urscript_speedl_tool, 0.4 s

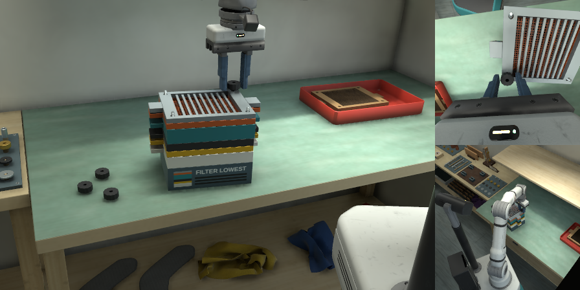R 43 328 953, 0 100 -1, -94 0 -35, 35. Camera 1302, 1 45 90, 100 -3 0

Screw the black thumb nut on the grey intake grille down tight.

speedl(in_tool([-0.001, 0.000, -0.001, -0.01, -0.01, -2.07]), a=5)
rq_move(173)
